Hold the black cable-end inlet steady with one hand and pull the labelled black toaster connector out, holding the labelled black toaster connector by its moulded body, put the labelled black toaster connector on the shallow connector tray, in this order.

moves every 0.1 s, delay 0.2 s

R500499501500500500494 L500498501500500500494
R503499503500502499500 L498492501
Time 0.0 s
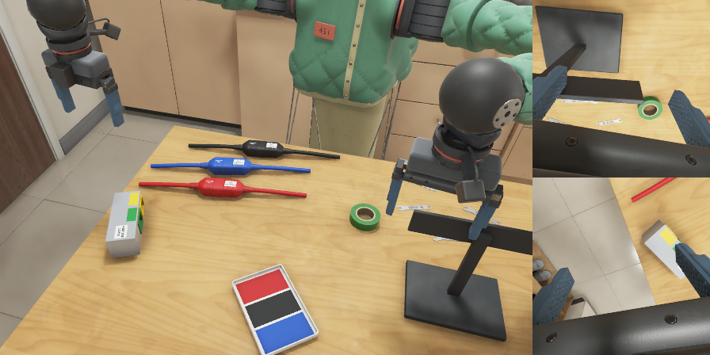C542 R414614415500600500592500460110e378575537 L561620353500600500408500540110e671580414

R508501506501504498488 L493484502500500500487
R514503511502507497500 L487472506
R520505514502511496494 L481461510499501500493
R524507517503513495500 L478464520498505502500e483487496
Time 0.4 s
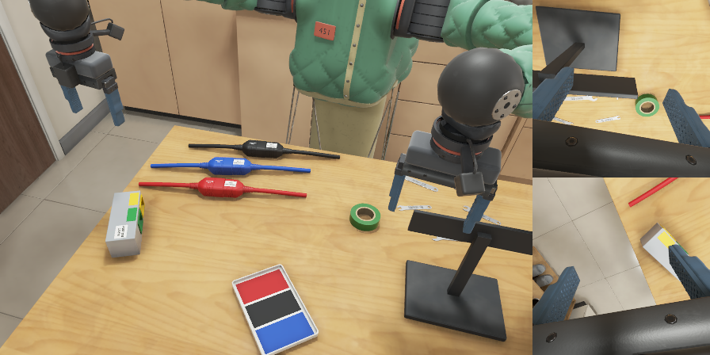C542 R416615417502600501590499456097e378576537 L558616354500600500408500540097e670579413

R526508518503514494493 L477475533497511506494e495492500
R527507518503515494500 L480487542496515508500
R528507518504515494494 L482497547496516508493
R528508517504514493500e499505500 L483505547496516508500
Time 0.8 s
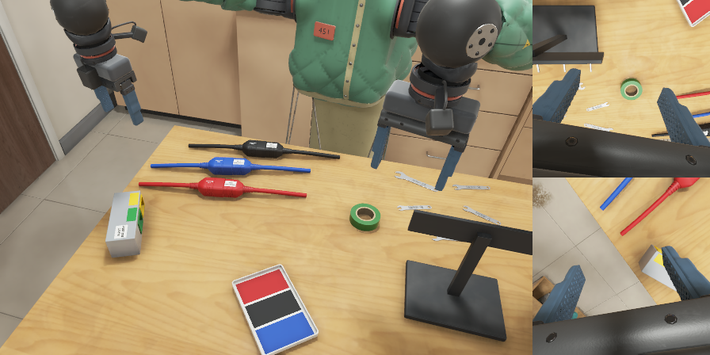C542 R427619424510599504579494439084e377578539 L549603364494600497413497550084e667573413

R528508517503514493493 L482510546496517509494
R528508517503515494500 L482513547496517509500e507513500
R527507517503515494493 L483515546496516509493e506512500
R527507517504515493500 L483518546496517509500
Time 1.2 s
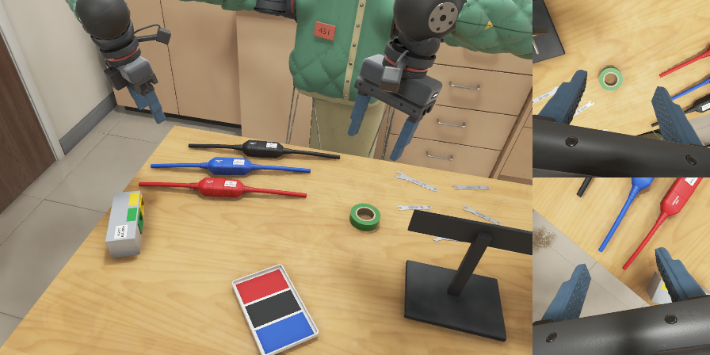C542 R439623431520598506563491422071e375579543 L541606384481598493429491570071e671577415

R527507517504514493495 L484519545496516508495
R528508517503514494500 L484521545496516508500
R527508516503514494500 L484522544496516509500
R527508516503515494500e498505504 L484521545496517509500e499516497
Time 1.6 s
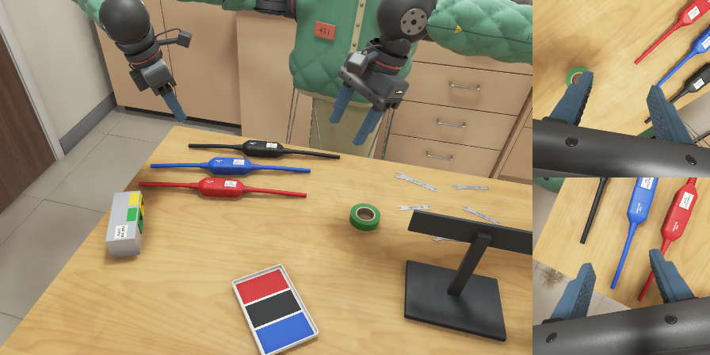C542 R450626439531595505543491410059e373582546 L533614404467594492450490586059e675582415

R528509516503515494500e498505504 L484521545496517509500e497513497
R527509515503514493500e498507503 L484521544496516508500e494518494
R526511514504514493500 L484522543496516508500e491519493
R526513512504515494500 L482524542496517509500
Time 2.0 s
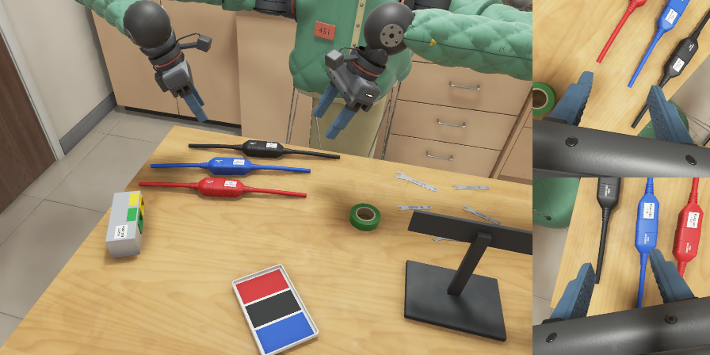C542 R462631445540592502521493402059e372584550 L525624423454589496474491596059e676588415

R526515511503515494500 L481525541495517509500
R525516509503513494500 L479527537496515508500
R524518508502512495500 L477530532496514507500
R520518505501508496500 L479528522497510505500
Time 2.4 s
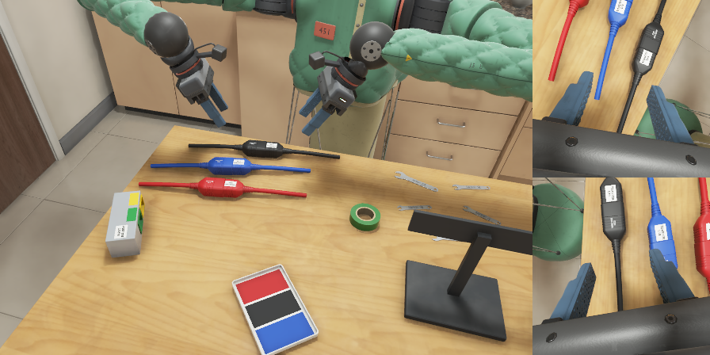C542 R473637450548588497498498400059e371587553 L517635441443582502499497600059e671595411

R515516502501504498500e502506489 L483522513499505503500e481515491
R509510501e502502490 L490512505
L497504502
R502499501
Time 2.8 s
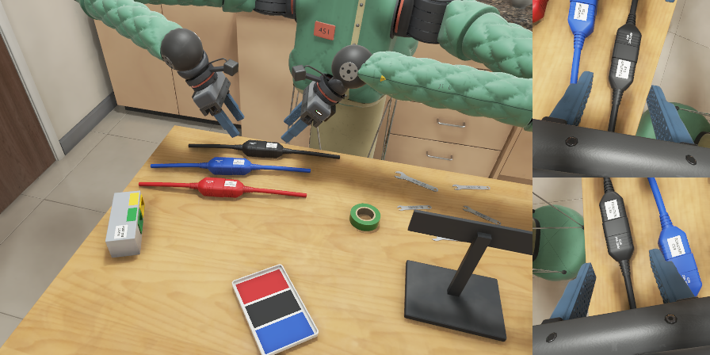C542 R481645452551586494488501401059e371590551 L508646449439579507512500599059e662604407

hold
hold
hold
hold
R501497501 L502498501
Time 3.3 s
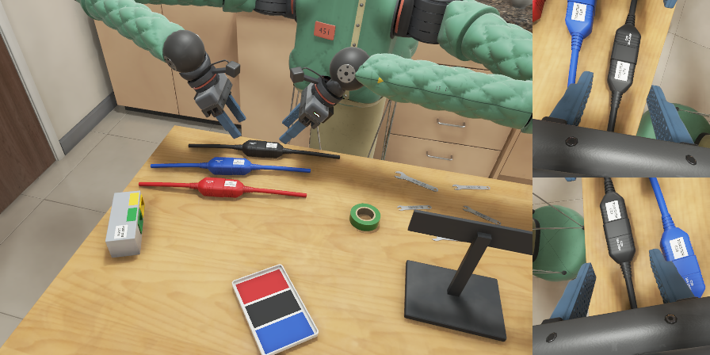C542 R481646452551586494488500401059e371590551 L508647449439579507512500599059e661604407

R502497501
hold
hold
R501500500 L501500500
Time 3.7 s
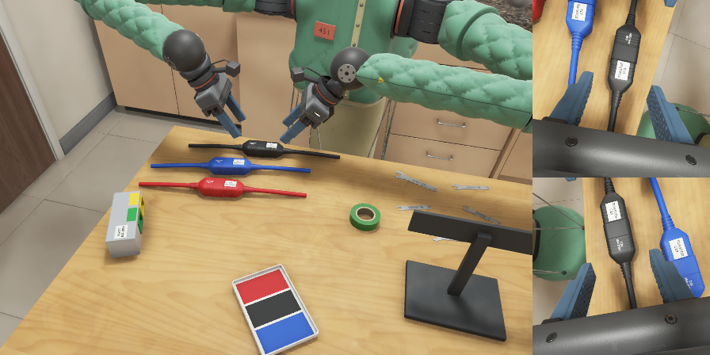C542 R482646452551586494488500401059e371590550 L508646449439579507512500599059e661604407

R506507500 L499507501
R512516500499499500500 L496516502
R517525499 L490524503
R520530499e506510476 L485528504
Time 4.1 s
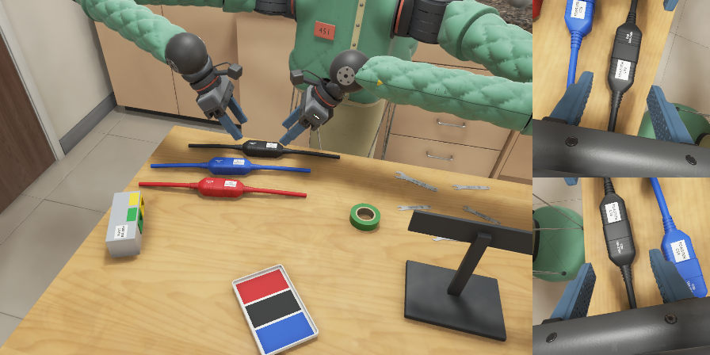C542 R483648452551586494488500401059e371590549 L507649449439579507512500599059e661605406

R517526499e505506480 L486523504
R512517500e504507485 L490515502
R507507501500500501500 L495506502
hold
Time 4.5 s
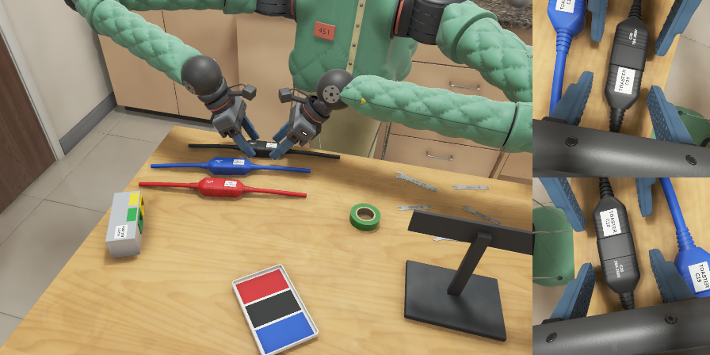C542 R490660451551586494489500401059e373593542 L501660450439579507512500599059e654612404

hold
R501499501500500500460 L501499501500499500460
R501499500500500500460 L501499500500500500460
R501499500500500500460 L501499501500500500460
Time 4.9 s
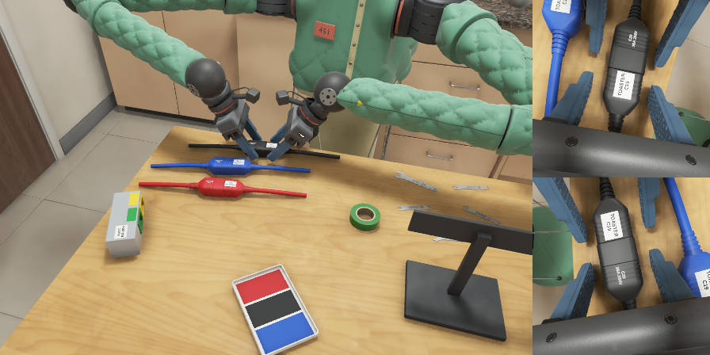C542 R491661451551586494489500401059e374594540 L500661450439579507511500599059e652613404

R501499501500500500460 L501498501500500500465
R501499501500500500490
R501499501500500500490
R501499501500500500490
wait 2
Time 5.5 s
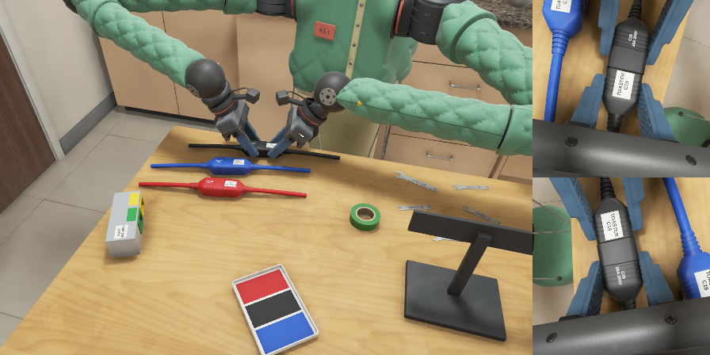C542 R491661451551586494489500401037e374594540 L500661450439579507511500599035e652613404

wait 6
L504498501
L507498500
R500499501 L511498500
L514498499
L516498499
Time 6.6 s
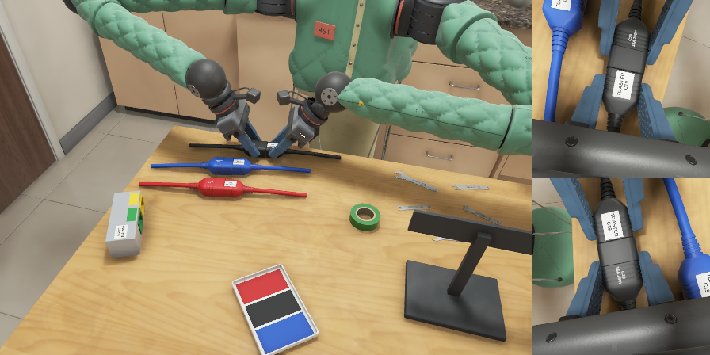C542 R492661451552585494489500401037e374594540 L501661450439579507511500599035e653614404

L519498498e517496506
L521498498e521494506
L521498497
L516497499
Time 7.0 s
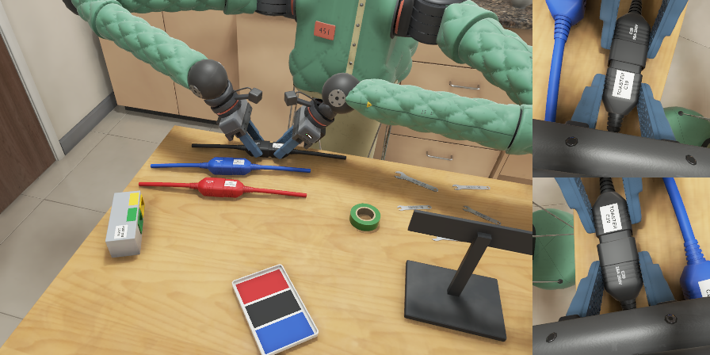C542 R493661451552585494489500401037e374594539 L505661450438578507511500599035e657614405

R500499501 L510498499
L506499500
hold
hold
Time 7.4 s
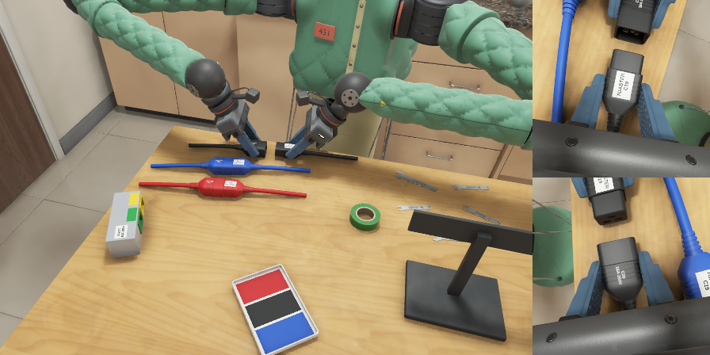C542 R491661451551586494489500401037e373595541 L512661449439579507511500599035e665612408

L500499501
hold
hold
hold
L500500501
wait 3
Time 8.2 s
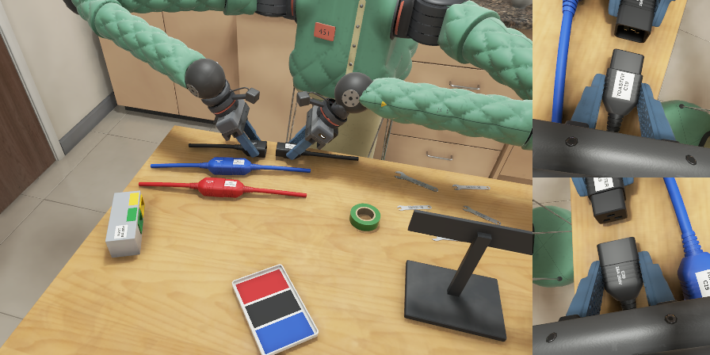C542 R491661451551586494489500401037e373595541 L512661449439579507511500599035e665612408

R500499501500500500522 L501488499
R500498501 L502476497500499500500
L503466492500493500500
R500497501 L502462485501487500500e503479501
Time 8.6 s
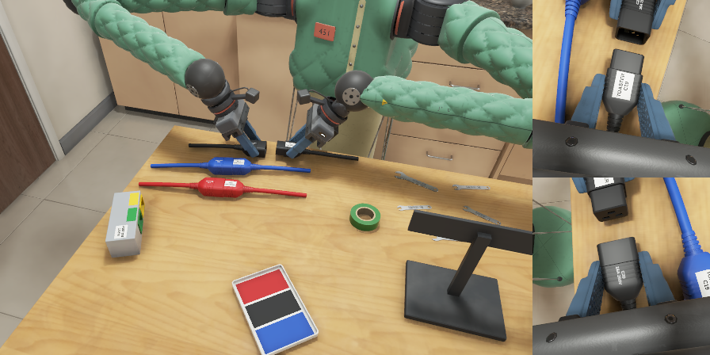C542 R491661451552586494489500401037e373595541 L512658448439579507511500599035e665612408

R497492501 L500465474501484499500
R493486502 L498473464500482499500
R487477503 L495484457500481499500
R483468503 L494493455500481499500
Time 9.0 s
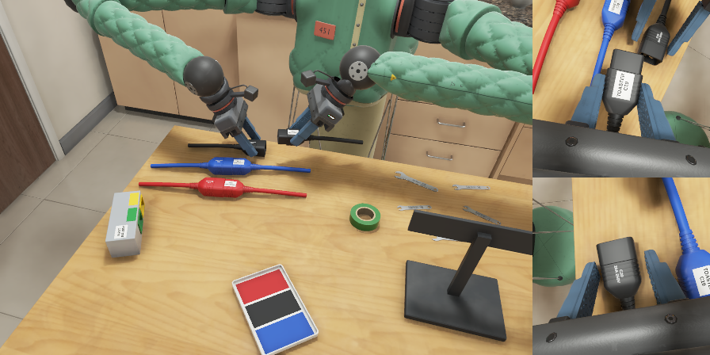C542 R490659451551586494489500401059e373594541 L512643439440580496491499600035e667603409

R481461503e498488515 L494496453500481500500e491498497
R481459503e498487515 L494498453500481500500e490498496
R483460503e498489514 L495498453500481499500e487499494
R485463503 L495499452500480499500e484501494
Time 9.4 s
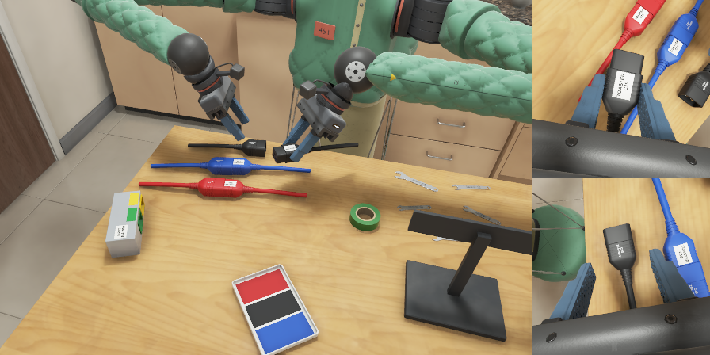C542 R483645452551586494489500401059e371590549 L510641419444580480464498593035e665600408

R489471502 L495499452500480499500e483500494
R493480501e500497501 L495499453501481499500e481500494
R497489501 L496498453500481499500e480501493
L496497455500481499500e479498493
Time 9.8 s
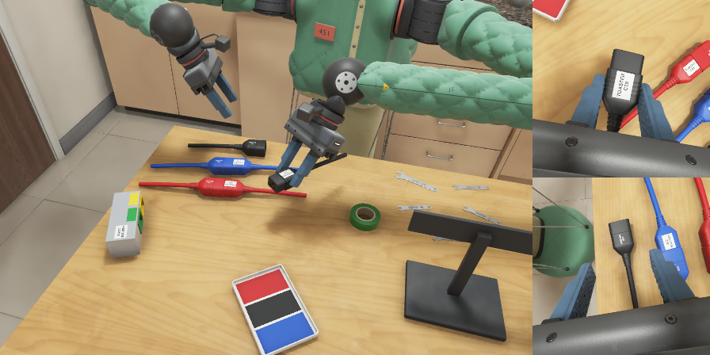C542 R476632453551586494489500401059e371586556 L507641398453581465438498578035e660599406

L496500454500481499500e477500493
L495498453500481499500
L496498455500481499500
L496499455500481499500
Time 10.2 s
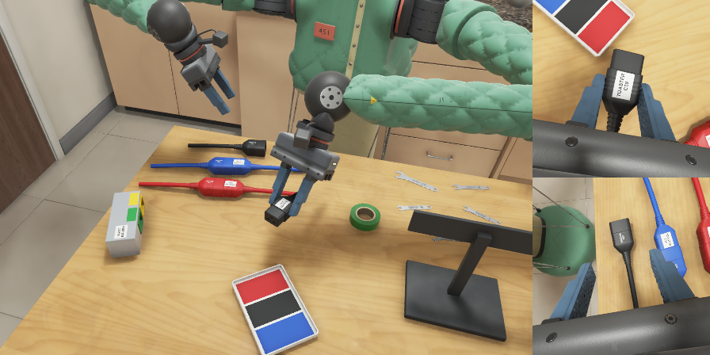C542 R476630453551586494489500401059e371585556 L505641377466582455419498558035e651598404

L497501454500481499500e469502493
L497505456500481499500e469501494
L497511459500481499500e469504495
L498517462500483499500e469511495
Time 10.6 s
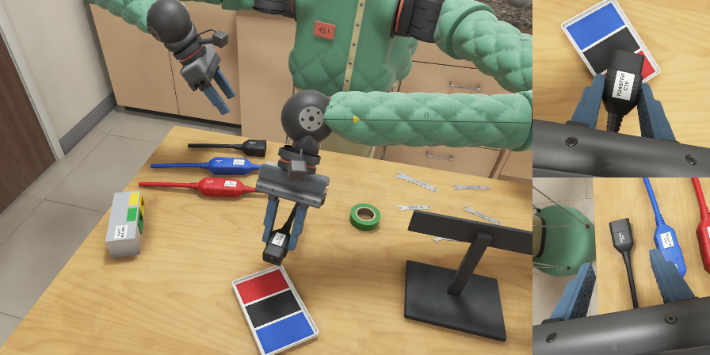C542 R476630453551586494489500401059e371584556 L503641357481583448405499532035e641598401

L498515472499489500500e475510496
L500514482499494500500
L501510492
hold
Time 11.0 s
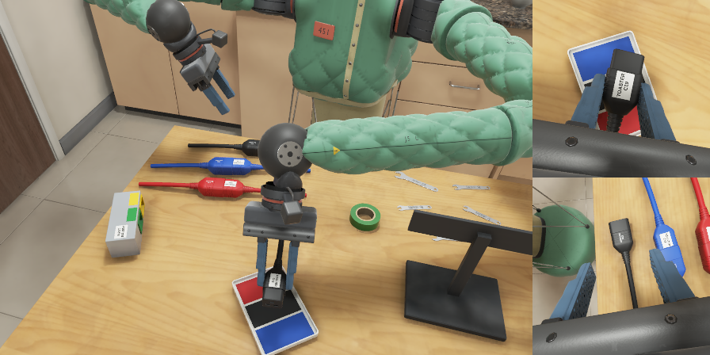C542 R476630453551586494489500401059e371584556 L502648342494584445401500512035e630599399

L501498501
hold
hold
hold
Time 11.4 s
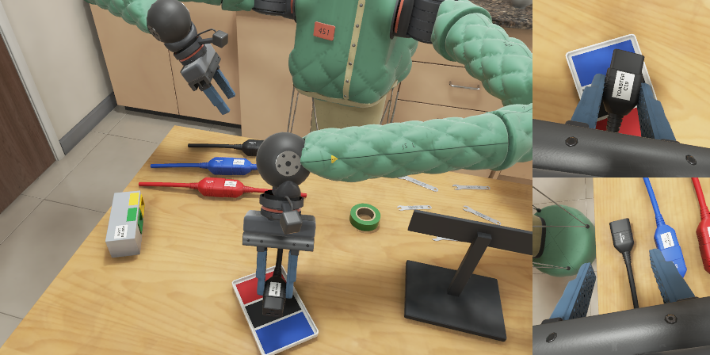C542 R476630453551586494489500401059e371585556 L502650341494583445401500511035e629600399

hold
R502498500 L502498500
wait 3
L500505502
L499512503
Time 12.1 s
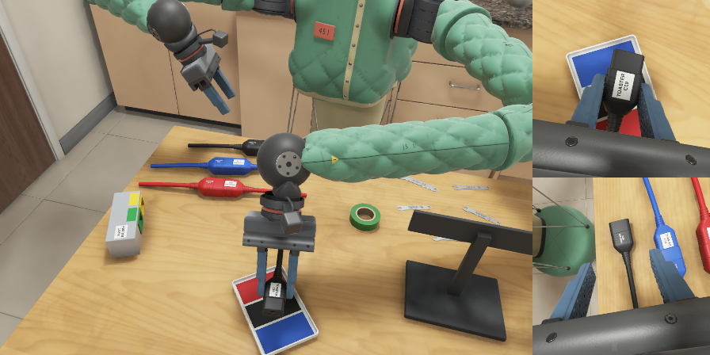C542 R476630453551586494489500401059e371585556 L502650340494583445401500511035e629600399

L499517503
L500518502
L500516501
L501510501
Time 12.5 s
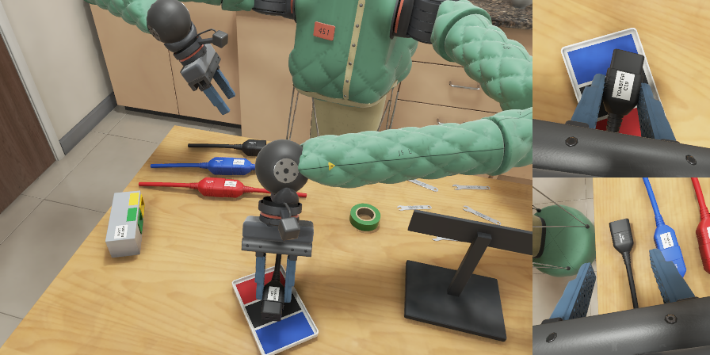C542 R476630453551586494489500401059e371585556 L501655341494583445401500511035e628603399

L502504501
L502500501
Le493501499
hold
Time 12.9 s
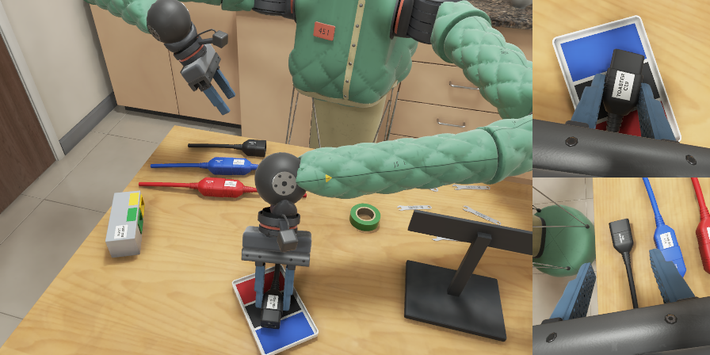C542 R476630453551586494489500401059e371585556 L501660341494583445401500511035e628606399

R501499500
L501499500501500500516
hold
hold
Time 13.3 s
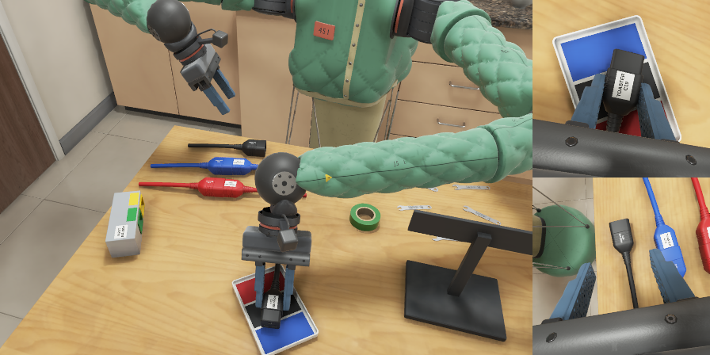C542 R476630453551586494489500401059e371585556 L501660341494583445401500511035e628606399

hold
L502498502
L502491506
L502482510
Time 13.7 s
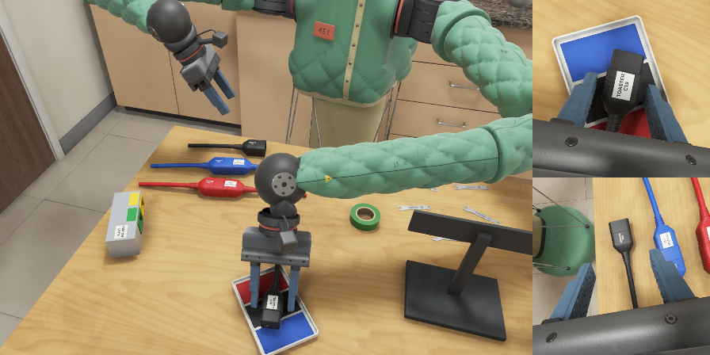C542 R476630453551586494489500401059e371585556 L501660341494584446401500511051e628606399

L503470515e498488500
L503461517e498485500
L502454513e498482501
L502455507e496481501
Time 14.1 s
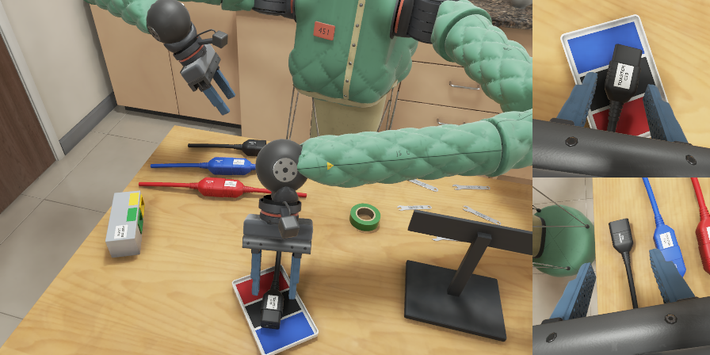C542 R476630453551586494489500401059e371585556 L502654345494584446401500511051e629602399

L502465502
L501474500
L501487501
hold
